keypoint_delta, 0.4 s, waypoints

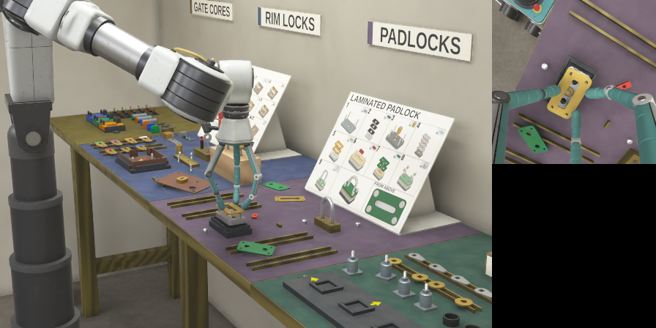R -33 565 1721, -3 100 -2, 90 3 44, 38, tips 0 -29 200, 20 14 198, -18 15 198. Base. Camera 628, 0 26 96, 100 1 0

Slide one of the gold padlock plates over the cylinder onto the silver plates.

R500512499514501507487500494t500507499i498495499m502495499
